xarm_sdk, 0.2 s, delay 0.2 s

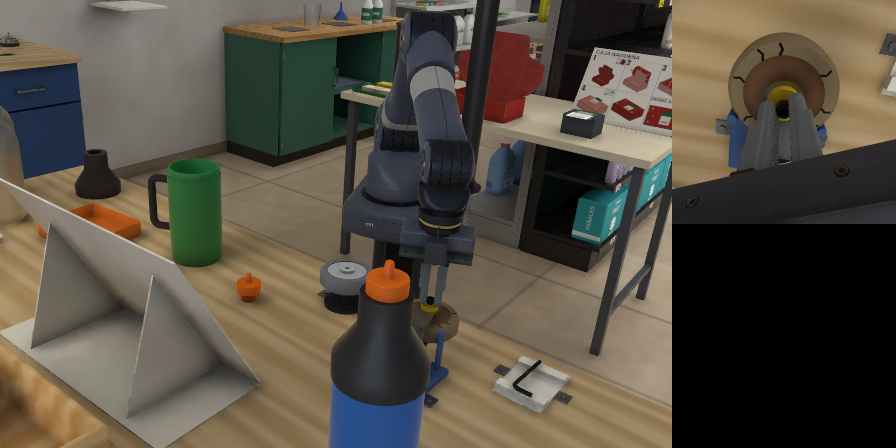R 621 172 914, -1 0 -100, -8 100 0, 12. Base. Camera 1564 264 1438, -88 -24 -40, -28 96 5
arm.set_servo_cartesian([620.7, 172.3, 914.1, 180.0, -0.3, -175.7])
arm.set_gripper_position(90)
base.move(0.0, 0.0, 0.0)

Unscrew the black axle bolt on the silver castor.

arm.set_servo_cartesian([620.8, 172.3, 912.9, 180.2, -0.4, -216.8])
arm.set_gripper_position(206)
base.move(-0.1, -0.2, 0.0)
